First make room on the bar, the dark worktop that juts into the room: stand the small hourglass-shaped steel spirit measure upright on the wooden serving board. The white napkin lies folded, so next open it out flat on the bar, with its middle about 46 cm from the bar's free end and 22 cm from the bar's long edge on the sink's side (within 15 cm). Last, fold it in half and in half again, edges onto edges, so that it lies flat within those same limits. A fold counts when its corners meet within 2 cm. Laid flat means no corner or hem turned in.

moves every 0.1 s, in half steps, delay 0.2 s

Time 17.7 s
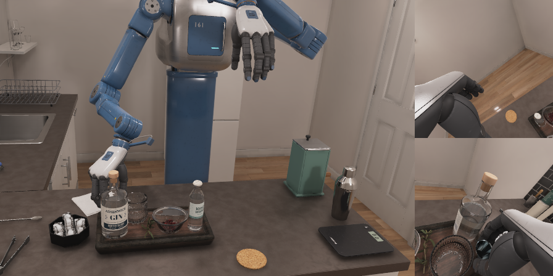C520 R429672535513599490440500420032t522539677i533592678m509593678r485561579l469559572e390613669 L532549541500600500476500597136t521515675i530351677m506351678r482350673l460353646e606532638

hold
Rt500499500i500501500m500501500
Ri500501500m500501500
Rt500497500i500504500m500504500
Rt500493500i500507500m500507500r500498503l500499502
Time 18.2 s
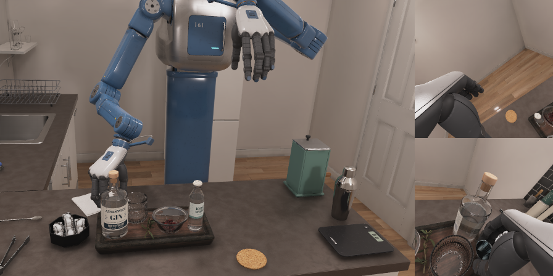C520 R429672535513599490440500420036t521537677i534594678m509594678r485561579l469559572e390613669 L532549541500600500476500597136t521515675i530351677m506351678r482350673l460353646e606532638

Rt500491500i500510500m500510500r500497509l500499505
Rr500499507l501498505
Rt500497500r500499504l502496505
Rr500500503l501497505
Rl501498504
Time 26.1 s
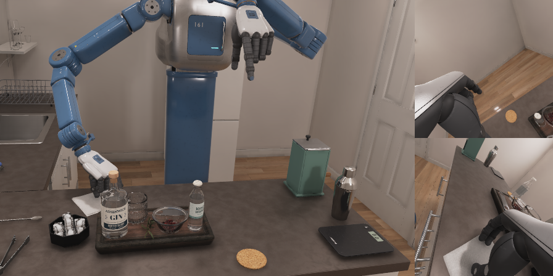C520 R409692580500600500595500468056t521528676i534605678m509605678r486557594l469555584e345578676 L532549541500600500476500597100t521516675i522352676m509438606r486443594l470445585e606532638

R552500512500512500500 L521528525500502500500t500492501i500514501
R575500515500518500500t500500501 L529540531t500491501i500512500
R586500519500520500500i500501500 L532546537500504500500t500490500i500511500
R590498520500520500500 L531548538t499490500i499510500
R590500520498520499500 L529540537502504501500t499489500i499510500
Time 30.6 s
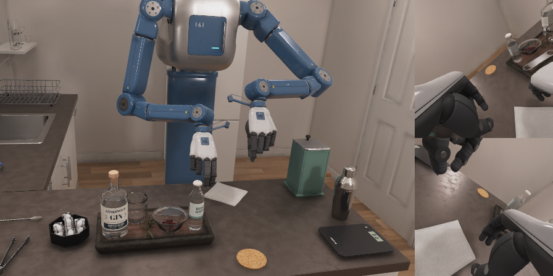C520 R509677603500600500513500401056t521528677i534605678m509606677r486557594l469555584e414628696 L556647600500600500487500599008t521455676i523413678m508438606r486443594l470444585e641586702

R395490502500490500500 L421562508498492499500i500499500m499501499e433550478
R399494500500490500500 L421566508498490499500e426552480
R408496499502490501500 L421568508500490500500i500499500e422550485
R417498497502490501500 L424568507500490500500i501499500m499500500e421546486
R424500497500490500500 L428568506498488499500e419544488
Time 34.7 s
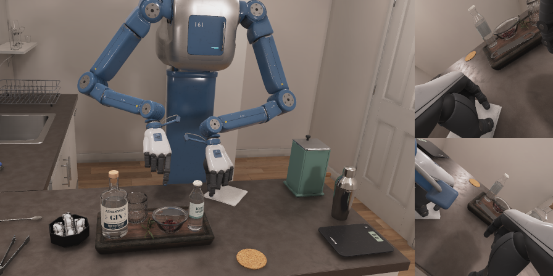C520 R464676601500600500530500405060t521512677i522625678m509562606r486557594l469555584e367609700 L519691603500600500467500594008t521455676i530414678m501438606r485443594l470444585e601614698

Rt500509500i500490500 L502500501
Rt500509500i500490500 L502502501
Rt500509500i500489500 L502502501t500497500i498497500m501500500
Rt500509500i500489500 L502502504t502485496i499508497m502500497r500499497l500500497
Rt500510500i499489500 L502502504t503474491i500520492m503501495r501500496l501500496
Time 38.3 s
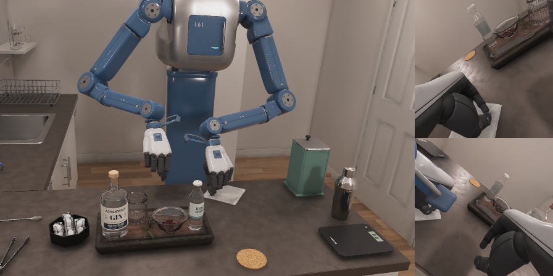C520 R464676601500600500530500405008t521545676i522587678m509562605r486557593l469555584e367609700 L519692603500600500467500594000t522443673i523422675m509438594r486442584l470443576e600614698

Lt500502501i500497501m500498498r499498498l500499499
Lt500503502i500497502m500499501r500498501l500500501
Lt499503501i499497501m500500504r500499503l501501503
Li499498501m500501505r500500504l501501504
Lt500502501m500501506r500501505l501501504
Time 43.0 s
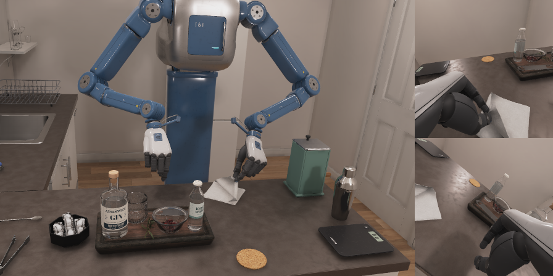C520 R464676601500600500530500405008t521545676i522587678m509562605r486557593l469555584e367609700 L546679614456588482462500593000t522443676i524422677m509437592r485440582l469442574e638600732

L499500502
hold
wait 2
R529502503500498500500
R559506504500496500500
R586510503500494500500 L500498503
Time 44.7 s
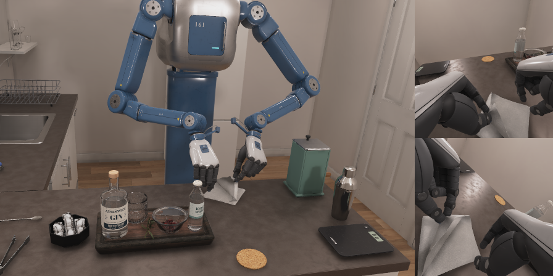C520 R513686602499600500542501409008t521545676i522587678m509562605r486557593l469555584e405625689 L546680614456588482462500593000t522443676i524422677m509437592r485440582l469442574e637600732

R500508503
hold
hold
hold
hold
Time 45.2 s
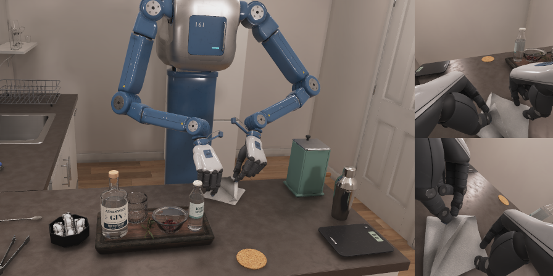C520 R516691602500600500542500409008t521545676i522587678m509562605r486557593l469555584e409626690 L546680614456588482462500593000t522443676i524422677m509437592r485440582l469442574e637600732

R496500502
R494500501
hold
hold
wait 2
R497500500
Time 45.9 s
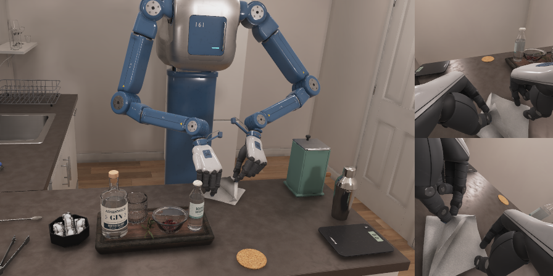C520 R515691602500600500542500409008t521545676i522587678m509562605r486557593l469555584e409626690 L546680614456588482462500593000t522443676i524422677m509437592r485440582l469442574e637600732

R497502500
R499502502
R497502503
R497502503
hold
R499500502
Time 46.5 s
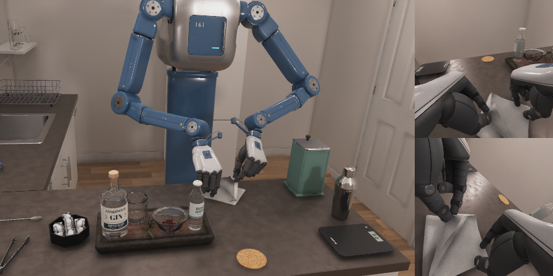C520 R515692602500600500542500409008t521545676i522587678m509562605r486557593l469555584e409626691 L546680614456588482462500593000t522443676i524422677m509437592r485440582l469442574e637600732

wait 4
R499500502
hold
R499500502
Ri499501501
Rt500500501
Ri499502501
R496502502
hold
Rt500504500i500496500
Rt500506500i501494500
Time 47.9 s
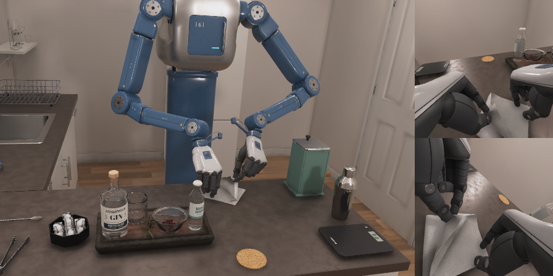C520 R515692602500600500542500409008t521546677i522587679m509562605r486557593l469555584e409626691 L546680614456588482462500593000t522443676i524422677m509437592r485440582l469442574e637600732

Rt500507500i501493500
R497502503t500506499i501493499
Rt500506500i501493500
Rt500505500i501494500
Rt500505500i501494500
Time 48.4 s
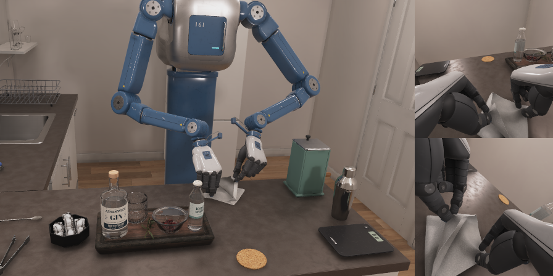C520 R515692602500600500542500409000t521553677i523579678m509562605r486557593l469555584e409626691 L546680614456588482462500593000t522443676i524422677m509437592r485440582l469442574e637600732

Rt500506499i501493498
Rt500507499
Rt500504499i500495499
Rt500507497i501491497m500500498r500500498l501500499
Rt501509497i502489497m500499495r500500496l501501496
Rr500500496
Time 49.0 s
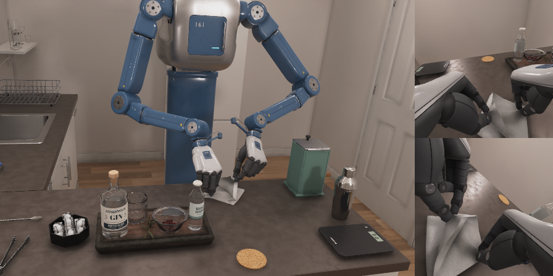C520 R515692602500600500542500409000t521556678i523577679m509562605r486557593l469555584e409626691 L546680614456588482462500593000t522443676i524422677m509437592r485440582l469442574e637600732

Rm500500495r500500496l501501496
Rm500500495r500500496l501501497
Rr500501496l500501497
Rm500500496r500501496l500501497
Rm500501496r500501496l500501497
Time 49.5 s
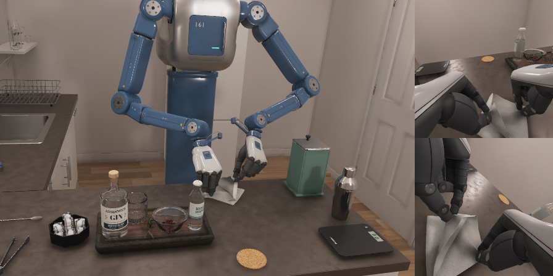C520 R515692602500600500542500409000t521555677i524575679m509561597r486557587l470557578e409626691 L546680614456588482462500593000t522443676i524422677m509437592r485440582l469442574e637600732

Rr500501497l500501497
Rm500501497r500502498
Rm500501498r499502498
hold
hold
R502478504500498500500
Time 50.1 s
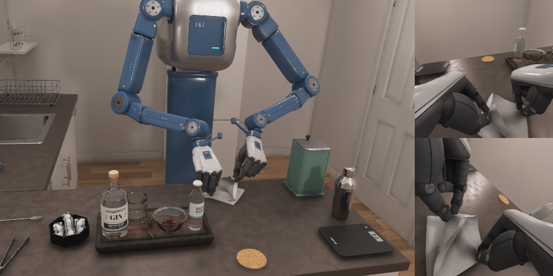C520 R515692602500600500542500409000t521555677i524575679m509563591r486560582l469559574e409626691 L546680614456588482462500593000t522443676i524422677m509437592r485440582l469442574e637600732

R503456505500496500500
R506446505500496500500
R505452507500496500500
R503468503
hold
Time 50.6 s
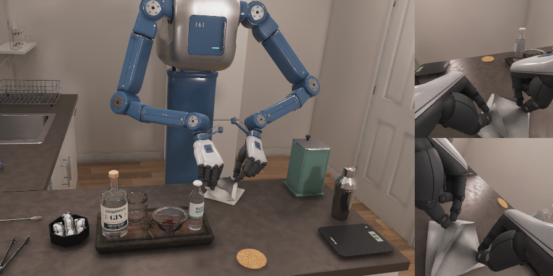C520 R517684603500600500544500410000t521555678i524575679m509563591r485560581l469559574e408626690 L546680614456588482462500593000t522443676i524422677m509437592r485440582l469442574e637600732

hold
hold
hold
hold
R496472507500494500500 L505474507501508496500
R495446512500490500500 L512450510502516494500
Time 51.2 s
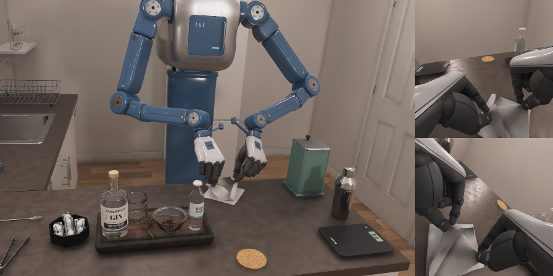C520 R517682603500600500545500410000t521555678i524575679m509563591r485560581l469559574e408626689 L546680614456588482462500593000t522443676i524422677m509437592r485440582l469442574e637600732

R497430513500488500500 L520436511502520491500
R497428516503486500500e480486465 L521434512503524490500
R494426516503486500500e479484462 L520430514503526490500
R494426516502484501500 L520428514503526490500
R494424516502484501500 L517426517503528490500e550424471
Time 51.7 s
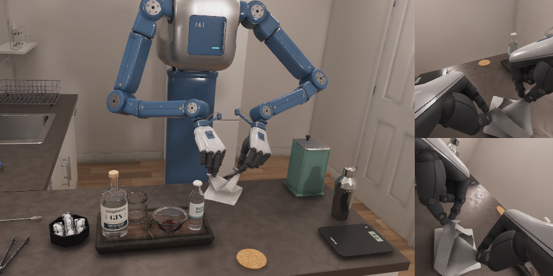C520 R517669606500600500552500415000t521555678i524575679m509563591r485560581l469559574e404623685 L550668617460591489475501597000t521443676i524422677m509437592r485440582l469442574e647590729

R493424518504484501500 L517424517505528488500e545422470
R495424519506484502500 L514424517503530487500e539426472
R493424521505484504500 L512424517503530487500
R493422521503484503500 L512422517503530487500
R493422521505486504500 L512422520504530485500
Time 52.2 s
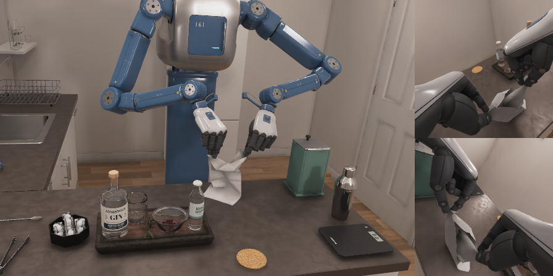C520 R516649610499600501563502423000t521555678i524575679m509563591r485560581l469559574e400619676 L555649621469595499499500600000t521443676i524422677m509437592r485440582l469442574e659572724

R493424521505486504500 L511422522506530487500
R493424521506484502500 L510422519505530488500
R493424521506484502500 L512422517503530487500
R495426519505484504500 L509424518504530485500
R493434518505486504500 L507434516503526487500
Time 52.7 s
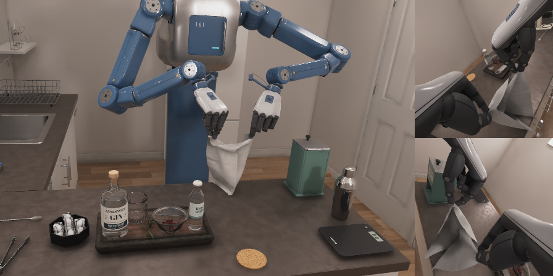C520 R514630615496600503573505432000t521555678i524575679m509563591r485560581l469559574e400615666 L560630627483598508525497597000t521443676i524422677m509437592r485440582l469442574e665556720

R494446513505488504500 L506446515503522490500e508462484
R495468509 L502468510
hold
hold
hold
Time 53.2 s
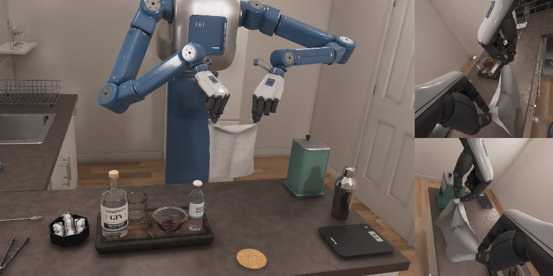C520 R513615619493600505580509441000t521555678i524575679m509563591r485560581l469559574e403611656 L563615630495599511544492589000t521443676i524422677m509437592r485440582l469442574e668546718

hold
hold
L495496503
L493496502
hold
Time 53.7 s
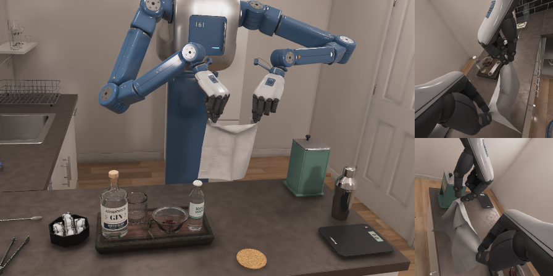C520 R513615619493600506580509441000t521555678i524575679m509563591r485560581l469559574e403611656 L563615630494599512544491589000t521443676i524422677m509437592r485440582l469442574e668546717

hold
hold
hold
hold
hold
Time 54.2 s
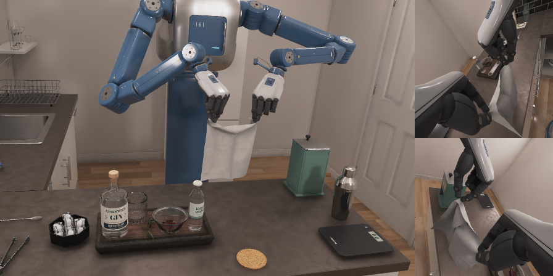C520 R513615619493600506580509441000t521555678i524575679m509563591r485560581l469559574e403611656 L562615630494599512544491589000t521443676i524422677m509437592r485440582l469442574e668546717

hold
hold
hold
hold
hold
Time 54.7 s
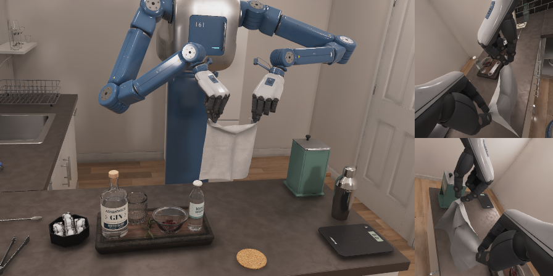C520 R513615619493600506580509441000t521555678i524575679m509563591r485560581l469559574e403611656 L562615630494599512544491589000t521443676i524422677m509437592r485440582l469442574e668546717

hold
hold
hold
hold
hold
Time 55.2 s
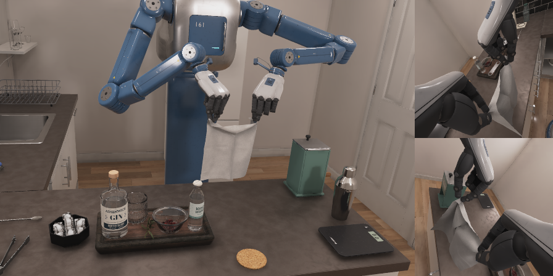C520 R513615619493600506580509441000t521555678i524575679m509563591r485560581l469559574e403611656 L563615630494599512544491589000t521443676i524422677m509437592r485440582l469442574e668546717

hold
hold
hold
hold
hold
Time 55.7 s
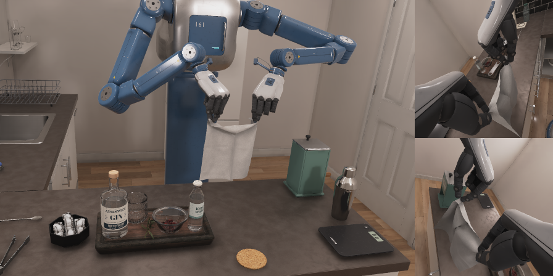C520 R513615619493600506580509441000t521555678i524575679m509563591r485560581l469559574e403611656 L562615630494599512544491589000t521443676i524422677m509437592r485440582l469442574e668546717

hold
hold
hold
hold
hold
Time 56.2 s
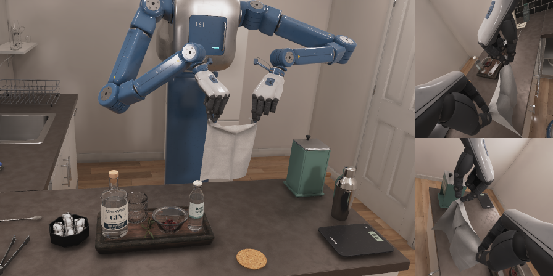C520 R513615619493600506580509441000t521555678i524575679m509563591r485560581l469559574e403611656 L562615630494599512544491589000t521443676i524422677m509437592r485440582l469442574e668546717

hold
hold
hold
hold
hold
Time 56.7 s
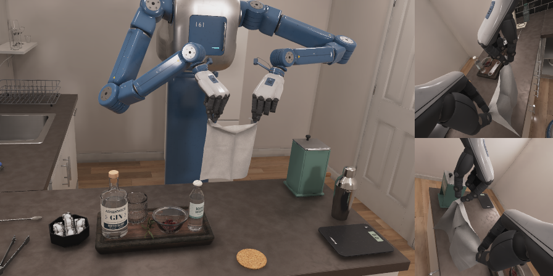C520 R513615619493600506580509441000t521555678i524575679m509563591r485560581l469559574e403611656 L562615630494599512544491589000t521443676i524422677m509437592r485440582l469442574e668546717

hold
hold
hold
hold
hold
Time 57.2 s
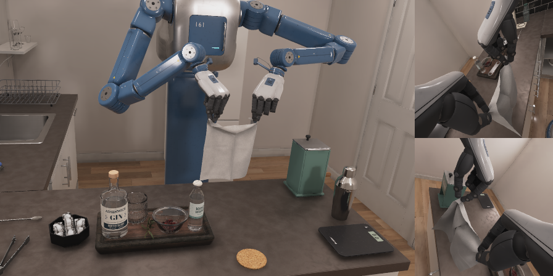C520 R513615619493600506580509441000t521555678i524575679m509563591r485560581l469559574e403611656 L562615630494599512544491589000t521443676i524422677m509437592r485440582l469442574e668546717

hold
hold
hold
hold
hold
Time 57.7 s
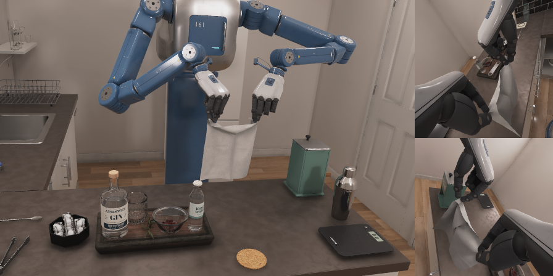C520 R513615619493600506580509441000t521555678i524575679m509563591r485560581l469559574e403611656 L562615630494599512544491589000t521443676i524422677m509437592r485440582l469442574e668546717

R497500503 L499500502502510501500
L500502500505520504500
R496502502498498499500 L500502500505528507500
R494504501 L501502498506532508500
R494504501500498497500 L501504498508534509500
R496504502 L500504500508534509500
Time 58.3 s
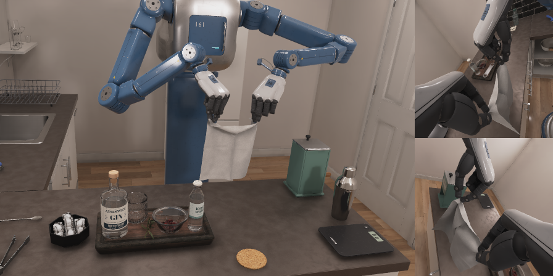C520 R513615619493600505580509441000t521555678i524575679m509563591r485560581l469559574e403611657 L563616630494599516555490583000t521443676i524422677m509437592r485440582l469442574e668545717

R496504502498498499500 L500504500508534509500
R495504503 L503504500506534508500
R493504502498498499500 L501504498506534508500
R494504501 L500502500508534509500
R496502502 L499502502508530506500
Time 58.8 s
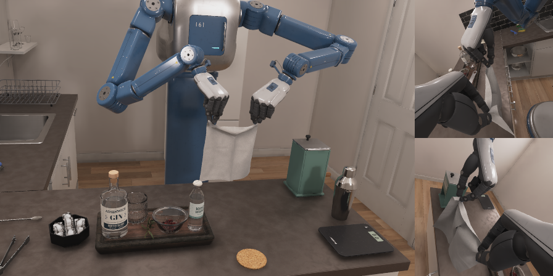C520 R513617619494600505581508442000t521555678i524575679m509563591r485560581l469559574e401611658 L564617630493597524580491560000t521443676i524422677m509437592r485440582l469442574e667545712

R496502502 L497502500506522505500e487508469
L499500502503512503500
L499498502
hold
hold
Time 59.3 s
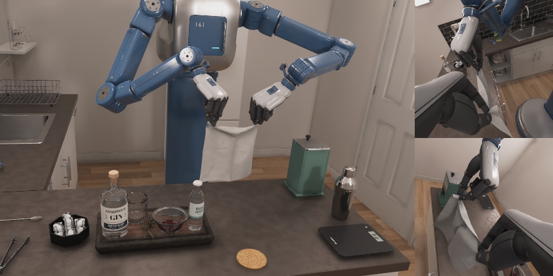C520 R512618618494600504582507443000t521555678i524575679m509563591r485560581l469559574e400611659 L564618630494595531592494539000t521443676i524422677m509437592r485440582l469442574e664547706

R497498503
hold
hold
hold
hold
R501516486498498499500 L501516486
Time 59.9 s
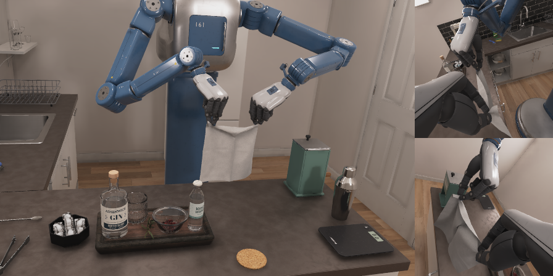C520 R512618619494600504582507443000t521555678i524575679m509563591r485560581l469559574e400611659 L564618630494595531592493539000t521443676i524422677m509437592r485440582l469442574e664547706

R505536468 L505536468
R508550455500500497500 L507550457
R508554450 L508552450499500502500
R508556450 L509554448
R509554451497500497500 L509552451
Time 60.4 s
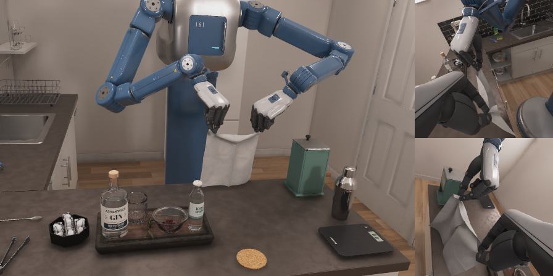C520 R514626611495600504582507444000t521555678i524575679m509563591r485560581l469559574e399611659 L566627623493595532592494539000t521443676i524422677m509437592r485440582l469442574e661551702

R509554451495500496500 L510552454497498500500e472524464
R509554451 L511552452e472524464
R509554451 L509552451e468528463
R508554450 L509554451497500500500e464530462
R509552448495500496500 L511552449496498499500e462528464
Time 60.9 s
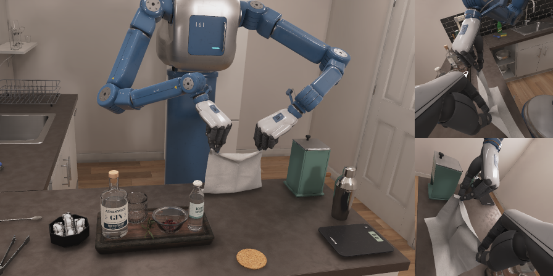C520 R517642597495600504583506444000t521555678i524575679m509563591r485560581l469559574e401612659 L569642609492595531592495540000t521443676i524422677m509437592r485440582l469442574e655558693

R511552449 L509552451496498499500e463528467
R509552451497502495500 L508552452496496499500e463528467
R508552452 L510550454496494499500e463526467
R509550451495500496500 L511548455494492498500
R511548452 L511546452493490499500
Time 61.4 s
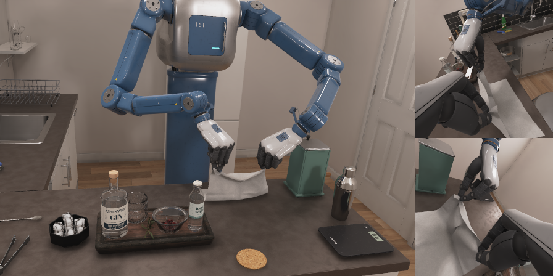C520 R520657583497600503582504444000t521555678i524575679m509563591r485560581l469559574e406613657 L573657595490595530591496542000t521443676i524422677m509437592r485440582l469442574e645566684

R511550452 L511546452493490499500
R511548452 L510546454494490498500
R511548452 L510546454494490498500
R509550451495502496500 L510546454494490498500
R509548451 L511544452494490498500
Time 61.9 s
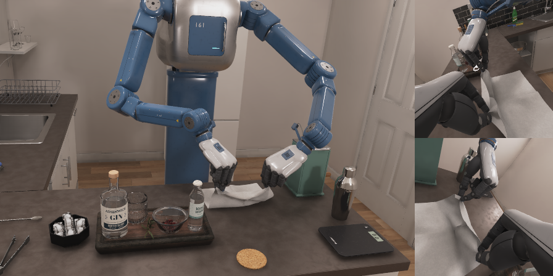C520 R524671570498600502583503444000t521555678i524575679m509563591r485560581l469559574e413612653 L576670582488596526587498549000t521443676i524422677m509437592r485440582l469442574e636573678

R509548451 L510544454494490498500e439516455
R511548452497500497500 L510546454494490498500
R511546452495500496500 L511546452494490498500
R509542458 L509542458494490498500
R506534464 L507532467495492496500
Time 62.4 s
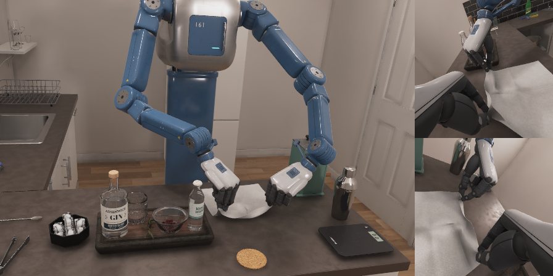C520 R527685556499600502583502444000t521555678i524575679m509563591r485560581l469559574e423610648 L579683568485596523582499557000t521443676i524422677m509437592r485440582l469442574e622578669

R504518480 L504518483495496496500
R499504494 L498502496
hold
hold
hold
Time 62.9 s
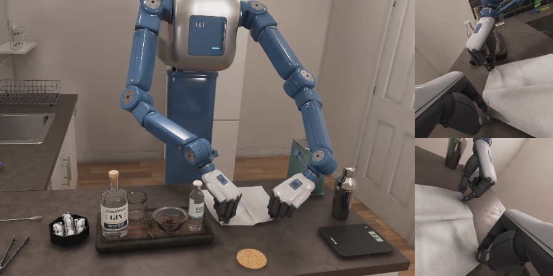C520 R528691550500600501583500444000t521555678i524575679m509563591r485560581l469559574e430608645 L581690561485597520580500560000t521443676i524422677m509437592r485440582l469442574e609580661

hold
R498498499 L500496503
R500496500 L499494504
hold
hold
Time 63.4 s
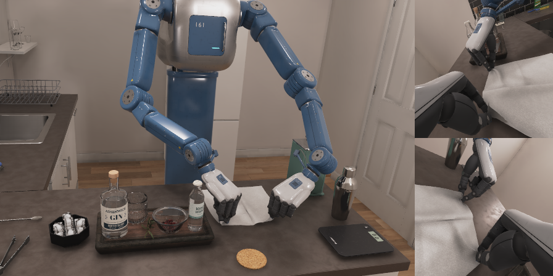C520 R528691550500600500583500444000t521555678i524575679m509563591r485560581l469559574e430609645 L581690561485597519580500561000t521443676i524422677m509437592r485440582l469442574e610580662

R497498503
hold
hold
R496498499 L503494503
R493498499t501507498i501494498m500500502r500500501l501499501 L510494503t500500499i499501500m500500502r500500501l500500501
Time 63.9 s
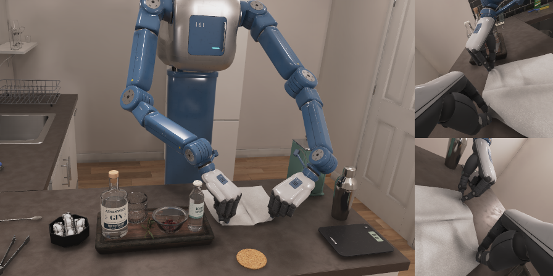C520 R529691550500600500583500444000t521555678i524575679m509563591r485560581l469559574e430609645 L581690562485597519580500561000t521443676i524422677m509437592r485440582l469442574e610580662

R489498501t501497499i499507500m500499508r500499506l501497504 L517494504500498500500t500508500i499494500m500500503r500502506l500500504
R489496501t501488499i498514499m500501510r500499505l502496506 L519492505498498499500t500515501i498487501m500501510r500501505l500501504
R489490501t500486499i497519500m500500509r500498509l501498508 L525484505495498496500t500515501i498486501m500501506r500502509l501503508
R493482502500502500500t500488500i498514499m500500503r500499507 L530476504492494494500m500500504r500501507
R494472511500504500500m500500503r500499506l500501504 L530468504488490490500t500504500m500500503r500502505l501501505
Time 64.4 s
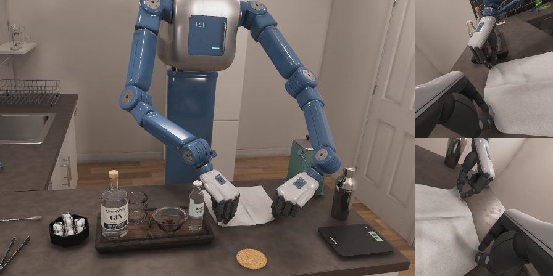C520 R527691549500600500583500443003t522549677i523582678m509563600r486558587l470555579e429609645 L585689561486597518579500561006t521453676i522413678m509438599r486441587l469442578e611580662

R495462519500506500500m500500502 L521460507486486489500r500500502e572480544
R493452533500512500500l500500501 L509450508484482484500m500500503r500500501
R490450546500516500500m500499502 L499442507484478484500m500500503
R482460566502522501500 L490450510486478489500
R474476585502530501500 L489464507489480494500
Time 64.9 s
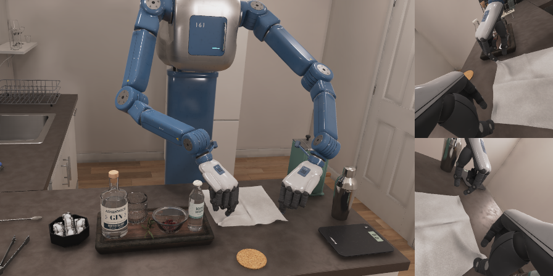C520 R525682554501600499578499438016t521540677i521593678m509563604r486557594l470555584e424610648 L592680561496600506571498571016t521460676i521407678m509438603r486443594l470444584e631575674

R470492600502534501500 L489480507497482497500
R470502602502534501500 L492486504500484500500
R470504602502534501500 L492490504500486500500
R470506602503534503500 L492492506500486500500
R470506602503534503500 L492490506500484500500e501492496
